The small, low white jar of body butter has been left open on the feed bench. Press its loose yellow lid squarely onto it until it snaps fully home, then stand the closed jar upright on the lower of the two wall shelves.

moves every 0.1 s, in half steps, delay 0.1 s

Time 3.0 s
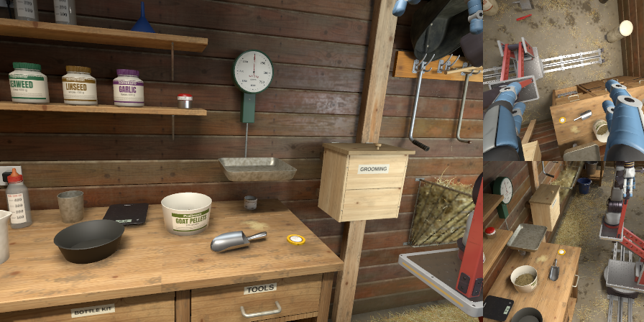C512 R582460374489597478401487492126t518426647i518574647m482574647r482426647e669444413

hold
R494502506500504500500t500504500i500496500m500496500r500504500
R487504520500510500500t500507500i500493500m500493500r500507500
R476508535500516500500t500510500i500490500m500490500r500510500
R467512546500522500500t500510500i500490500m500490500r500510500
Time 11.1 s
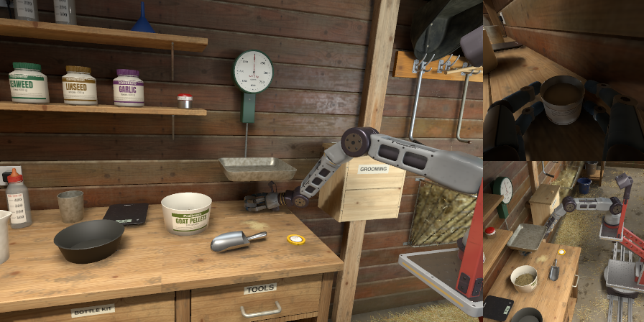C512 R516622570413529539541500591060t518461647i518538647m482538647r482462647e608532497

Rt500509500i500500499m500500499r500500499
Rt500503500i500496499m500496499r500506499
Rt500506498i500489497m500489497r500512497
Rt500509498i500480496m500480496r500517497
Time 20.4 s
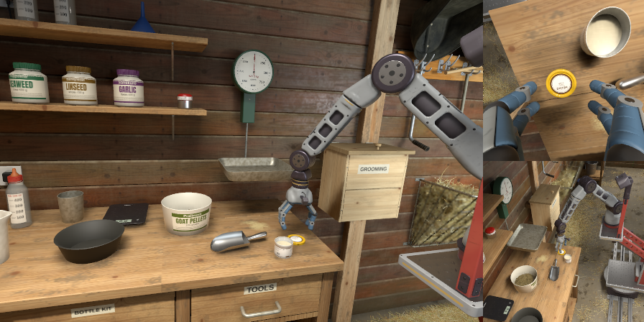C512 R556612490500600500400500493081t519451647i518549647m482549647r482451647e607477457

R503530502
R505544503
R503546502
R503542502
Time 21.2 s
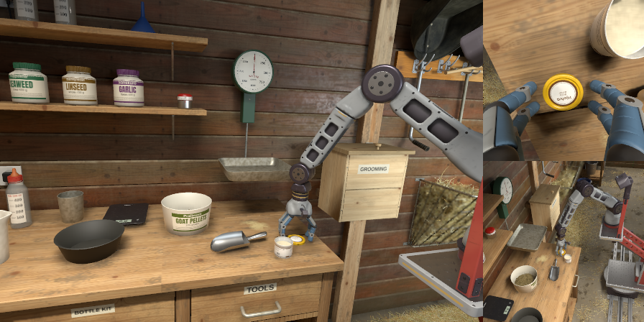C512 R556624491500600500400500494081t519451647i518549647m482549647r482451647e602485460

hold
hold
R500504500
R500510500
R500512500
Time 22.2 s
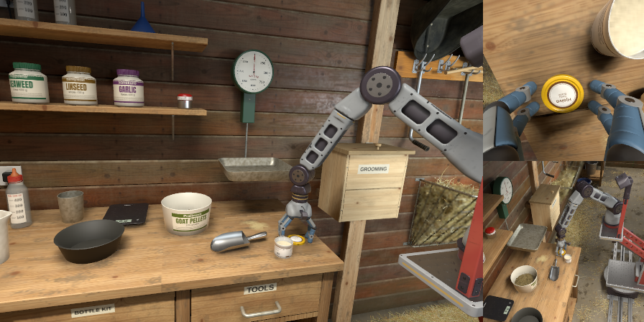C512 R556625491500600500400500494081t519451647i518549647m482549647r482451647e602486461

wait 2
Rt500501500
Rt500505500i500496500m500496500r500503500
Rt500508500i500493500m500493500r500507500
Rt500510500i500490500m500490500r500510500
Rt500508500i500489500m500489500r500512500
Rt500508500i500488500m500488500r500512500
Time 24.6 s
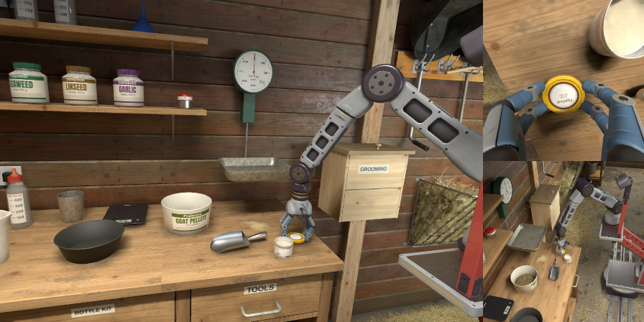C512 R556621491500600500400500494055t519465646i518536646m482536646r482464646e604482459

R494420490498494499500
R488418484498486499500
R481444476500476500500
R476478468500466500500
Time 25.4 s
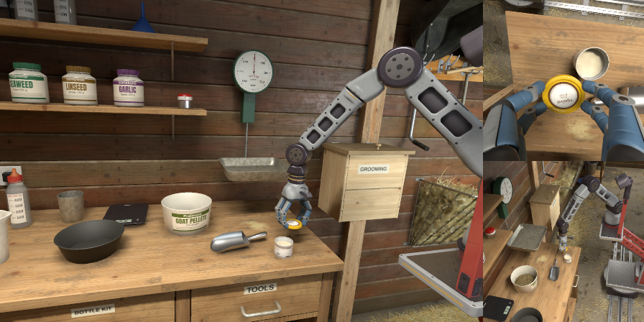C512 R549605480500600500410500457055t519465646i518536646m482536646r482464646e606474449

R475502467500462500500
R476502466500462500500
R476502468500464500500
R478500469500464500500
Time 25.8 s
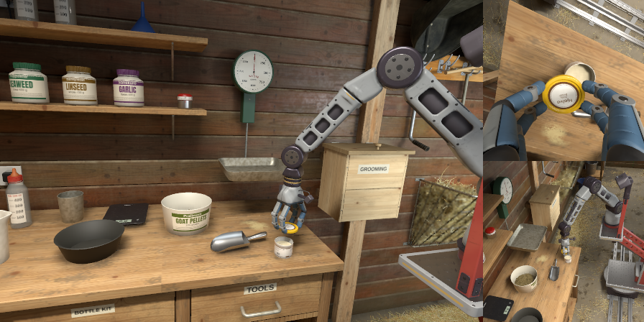C512 R544606473500600500425500434055t519465646i518536646m482536646r482464646e603475446

R481500473500470500500
R483500477500476500500
R488502484500482500500i501463488m501463488r501536489
R493502492500488500500
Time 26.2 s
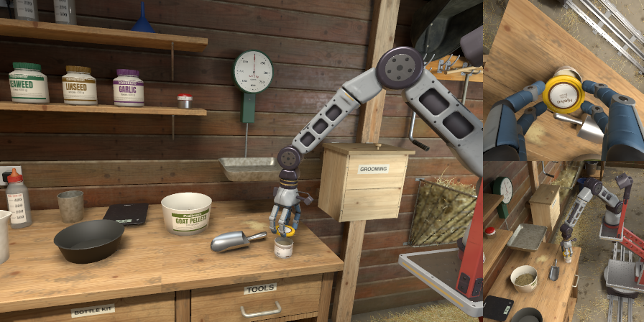C512 R540606468500600500439500421055t519465646i518536646m482536646r482464646e602476443

R496500495i501463488m501463488r501536489
Ri501463488m501463488r501536489
Ri501463488m501463488r501536489
Ri501463488m501463488r501536489
Ri501463488m501463488r501536489
Ri501463488m501463488r501536489
Ri501463488m501463488r501536489
Ri501463488m501463488r502536489
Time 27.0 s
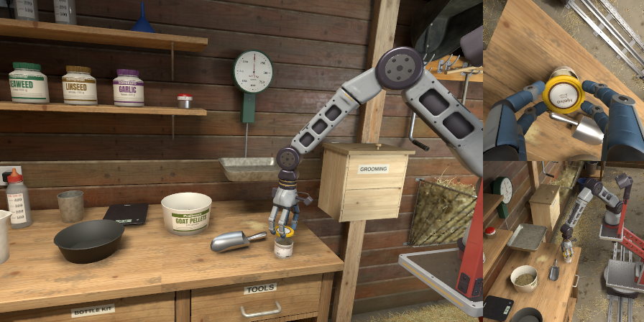C512 R540606468500600500440500420055t519465646i518536646m482536646r482464646e601476443

R500502500i502463488m502463488r502536489
R504508497i502463488m502463488r502536489
R505516496i502463488m502463488r502536489
R505522496i502463488m502463488r502536489
R505526496i502463488m502463488r502536489
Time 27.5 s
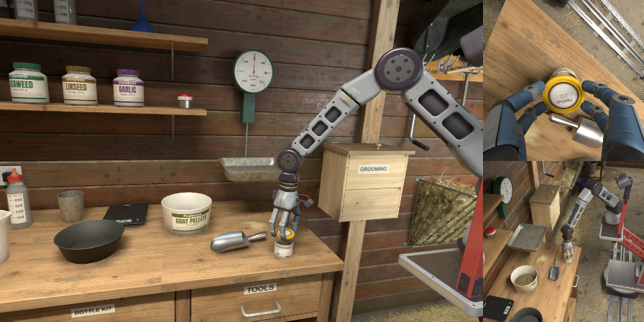C512 R541609467500600500440500420055t519465646i518536646m482536646r482464646e600477443

R504522497i502463488m502463488r502536489
R500518500i502463488m502463488r502536489
R500516500i502463488m502463488r502536489
R500514500i502463488m502463488r502536489
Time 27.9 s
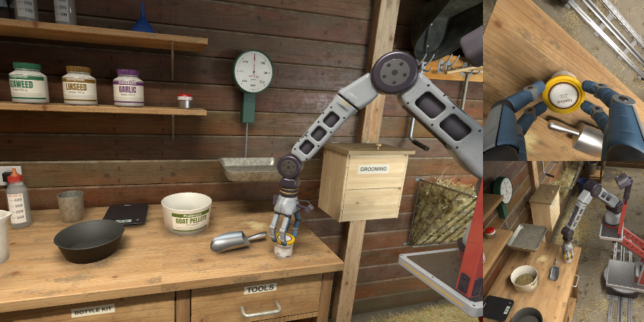C512 R541613467500600500440500420055t519465646i518536646m482536646r482464646e599479444

R500512500i502463488m502463488r502536489
R500512500t499525493i502463488m502463488r502536489
R500512500i502463488m502463488r502536489
R500516500i502463488m502463488r502536489
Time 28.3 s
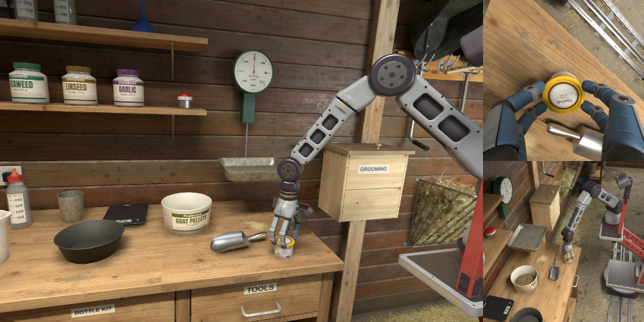C512 R541615467500600500440500420055t519465646i518536646m482536646r482464646e598480444

R500520500i502463488m502463488r502536489
R500524500
R500528500
R500532500
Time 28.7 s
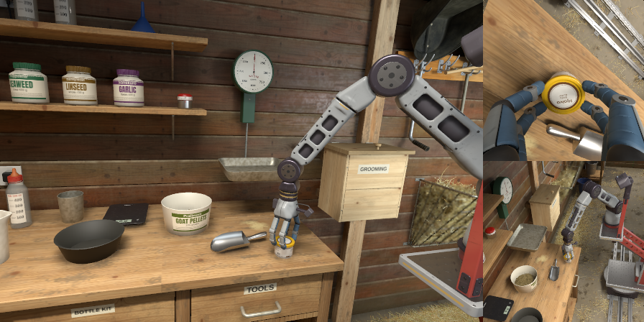C512 R541615467500600500440500420055t519464646i518536646m482535646r482464646e597481444

hold
hold
hold
R502516501t499513497i500481496m500481496r500519496
R502506501t499500500i500499500m500499500r500501500
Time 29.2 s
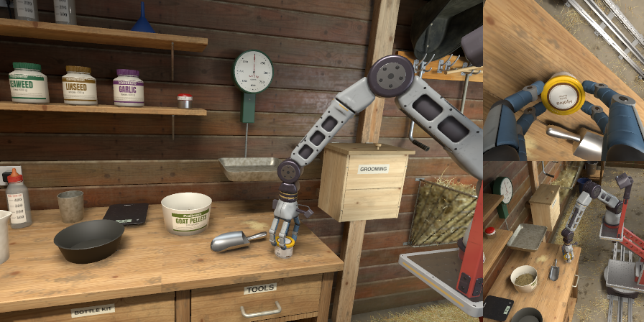C512 R541616467500600501440500420056t520464646i518536646m482535646r482464646e597481444

R502502501t500499500i500500501m500500501r500499500
R500498500500498500500m500500501
R500498500502496505500t500499500i500499500m500499500
R501502498505494512500i500500499m500500499r500499500
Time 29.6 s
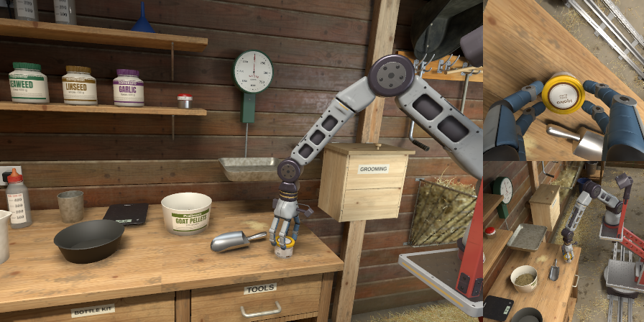C512 R541615467498600501442500419060t520462646i518538647m482537647r482462646e598480444

R504504497509492521500t500496500i500504499m500504499r500496500
R504506497512488527500t500491500i500509500m500510500r500491500
R505506498516486529500t499488500i500512500m500513500r500488500
R503508499519486531500t499493500i500508500m500509500r500492500
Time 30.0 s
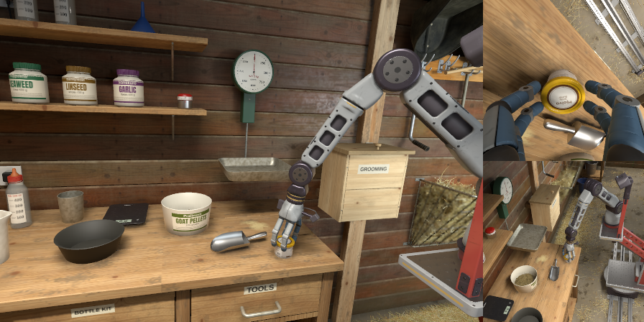C512 R541616467480598508448497414076t519453646i518545646m482545646r482454646e601476443

R504508497518486533500i500504500m500504500r500497500
R504510497518486533500
R504508497518488529500
R503508499518490526500
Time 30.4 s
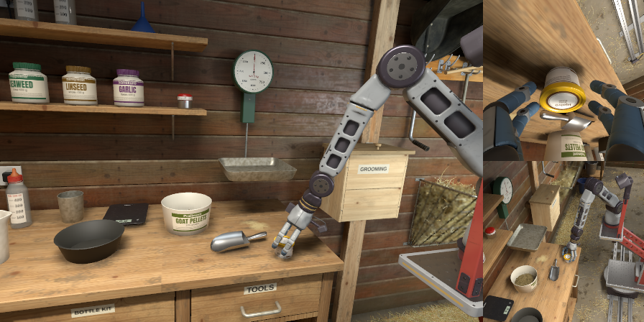C512 R541618466458589517458498409083t518451646i518549646m482549646r482451646e602475442

R501506498513492521500
R503504499510494515500
R501502498507496508500
hold
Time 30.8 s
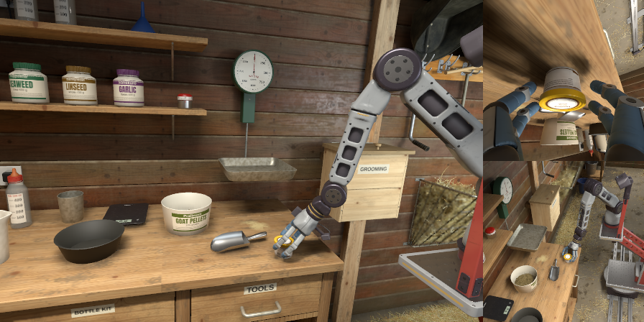C512 R541619466447582522462500407083t518451646i518549646m482549646r482451646e600477443

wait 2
Rt500505500i500495500m500496500r500504500
Rt500508500i500492500m500492500r500508500
Rt500511500i500489500m500489500r500511500
Rt500509500i500488500m500488500r500512500
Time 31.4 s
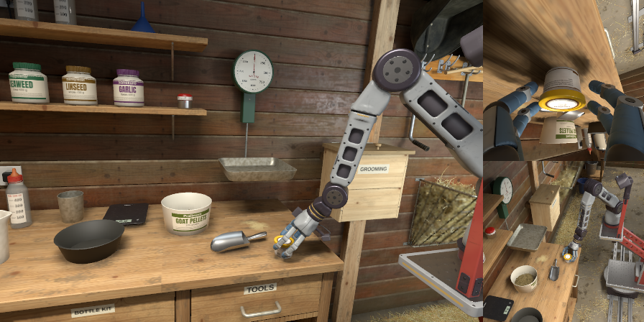C512 R541619466447582522463500407072t518456646i518544646m482544646r482456646e600477443

Rt500509500i500488500m500488500r500512500
Rt500509500i500488500m500488500r500499500
Ri500497500m500501500
Rt500503499i500495499m500494499r500508499
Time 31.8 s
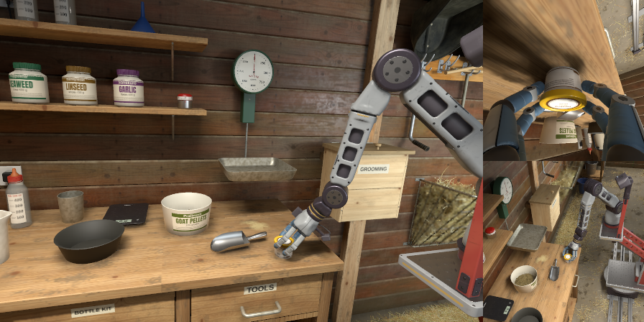C512 R541619466447582522463500407054t519464647i518534647m482537647r482460647e600477443

Rt500508498i500489498m500488498r500518498
Rt500512497i500482496m500480496r500520497
Rr500517497
Rt500511498
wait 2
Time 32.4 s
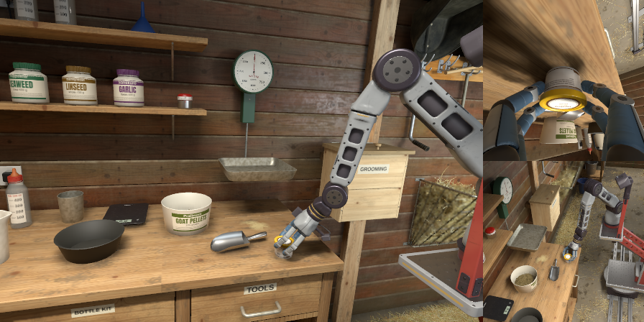C512 R541619466447582522463500407053t519465646i518534646m482537646r482463646e600477443

R500484500
R502466501
R503446504
R503430506500502500500
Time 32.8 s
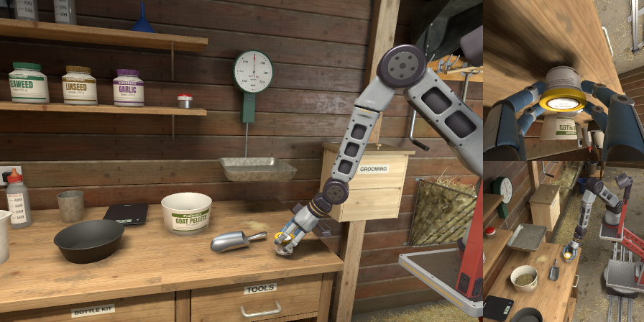C512 R541613467447582522463500407053t519465646i518534646m482537646r482463646e605473441

R504408509
R504394514500504500500
R505390524500506500500
R507390532500506500500
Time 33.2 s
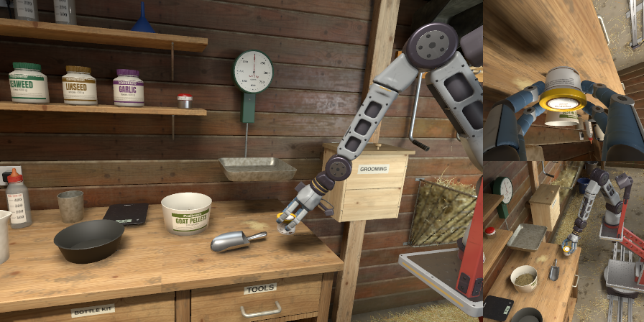C512 R542592470447582523460500408053t519465646i518534646m482537646r482463646e620460436

R509392542500508500500
R509394549500510500500
R511398554500510500500
R514400556500512500500
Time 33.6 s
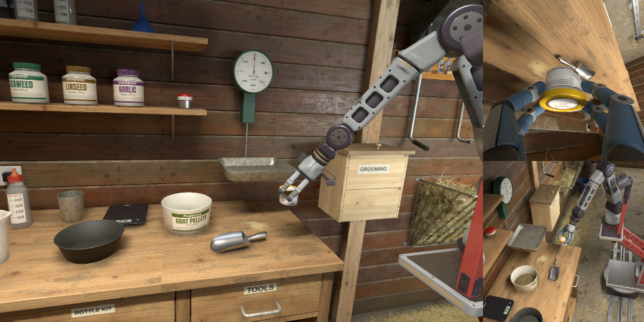C512 R544570479449582526454500411053t519465646i518534646m482537646r482463646e636452432

R515402559500512500500
R516402562500512500500
R517402560500512500500
R517402560501512498500
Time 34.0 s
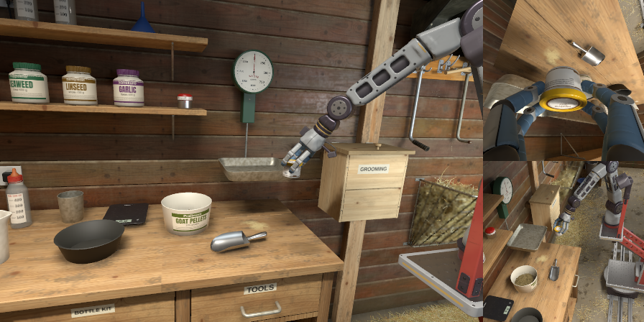C512 R548549492451582530447499415053t519465646i518534646m482537646r482463646e646448430

R517404560501512498500
R516404562500512500500
R518406565502512501500
R519408568502512501500
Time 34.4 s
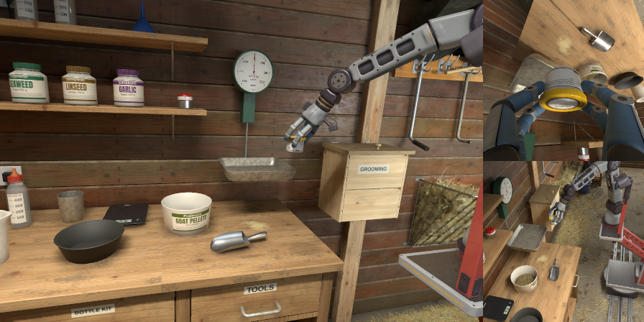C512 R551529505454582534440500420053t519465646i518534646m482537646r482463646e651447430

R521410569500512500500
R521412569500514500500
R524414571500514500500
R525418569502512501500
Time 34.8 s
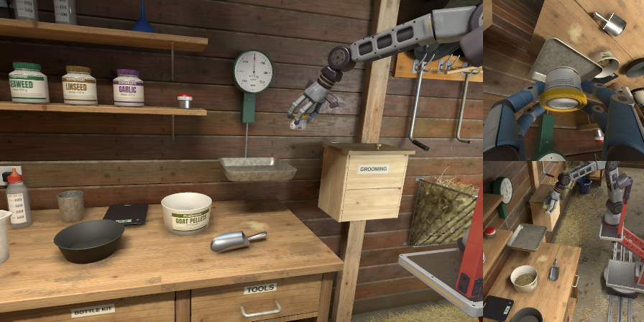C512 R556510520458582538432500426053t519465646i518534646m482536646r482463646e651447433

R523430566502512501500
R522440556500510500500
R517454544500508500500
R513468530501506498500
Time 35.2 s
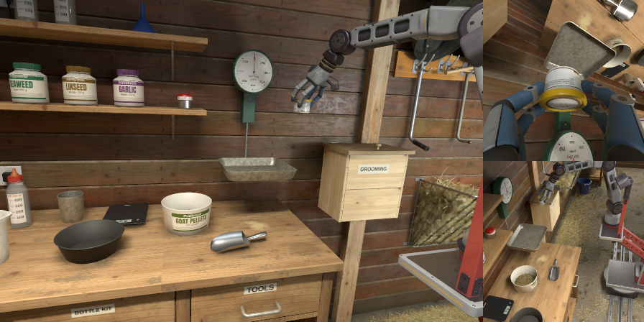C512 R560497532460582541427499431053t519465646i518534646m482536646r482463646e650449437

R507482516
hold
R500500500
hold
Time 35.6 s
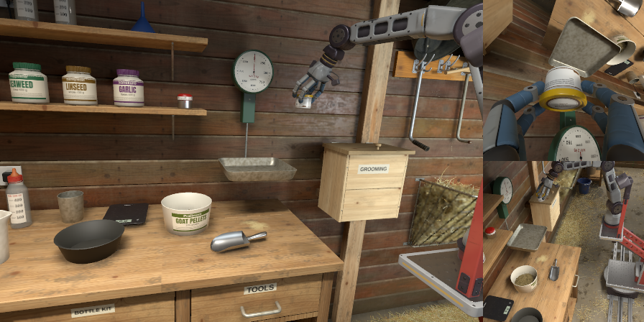C512 R561495534462582542426500432053t519465646i518534646m482536646r482463646e649449439

hold
hold
B500502500
B500507500
B500515500
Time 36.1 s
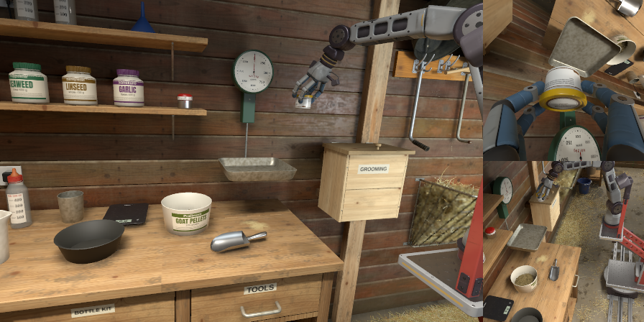C512 R560495534461582542426500432053t519465646i518534646m482536646r482463646e648449438

B500524500
B500532500
B500540500
B500546500
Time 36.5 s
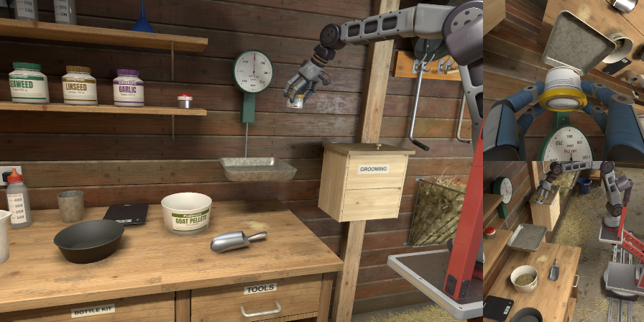C512 R548495531461582542426500432053t519465646i518534646m482536646r482463646e636449435

B500552500
B500558500
B500563500
B500567500
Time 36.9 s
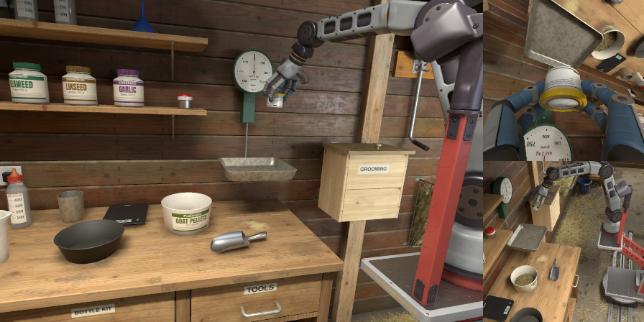C512 R525495525461582542426500432053t519465646i518534646m482536646r482463646e613449430

B500569500
B500572500
B500573500
B500573500
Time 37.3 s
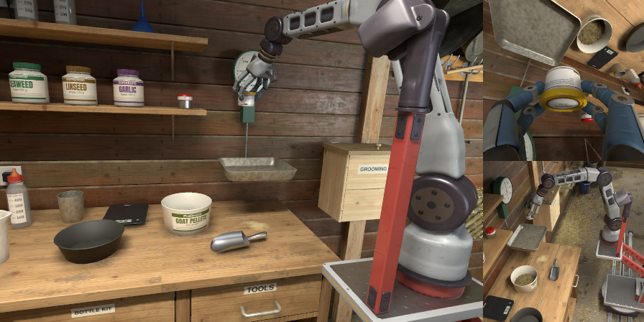C512 R495495518462582542426500432053t519465646i518534646m482536646r482463646e583449423

B500572500
B500571499
B500569499
B500565500
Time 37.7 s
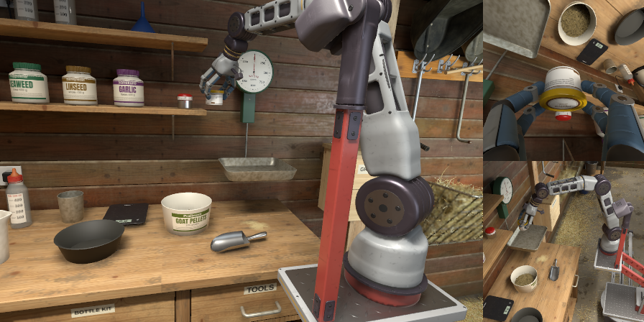C512 R466495511462582542426500432053t519465646i518534646m482536646r482463646e554449416

B500560500
B500555500
B500549500
B500543500
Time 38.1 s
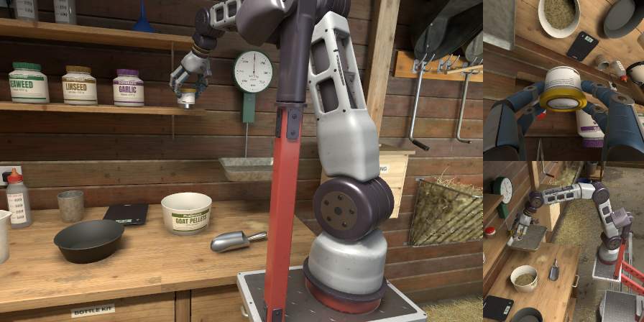C512 R443495506462582542426500432053t519465646i518534646m482536646r482463646e531449410

B500536500
B500528500
B500520500
B500512500
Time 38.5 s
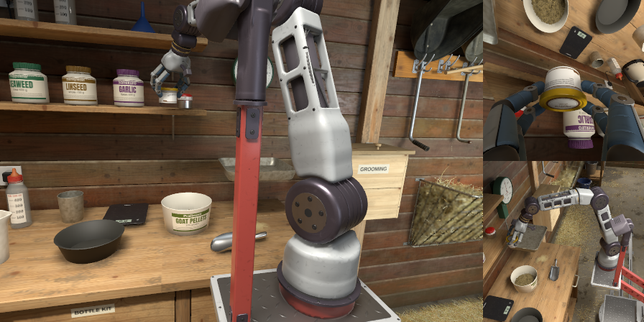C512 R431495503462582542426500432053t519465646i518534646m482536646r482463646e519449407

hold
hold
hold
Rt499511498i501483496m501482497r501517497
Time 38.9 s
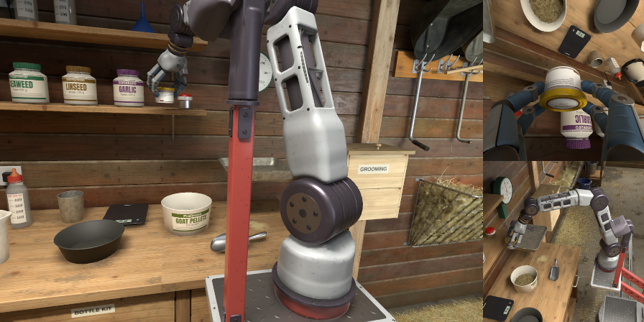C512 R430495503462582542426500432053t519465646i518534646m482536646r482463646e518449407

hold
Ri501483496m501482497r501517497
Ri501483496m501482496r501517497
Ri501483496m501482496r501517497
Ri501483497m501482497r501517497
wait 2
R496500511
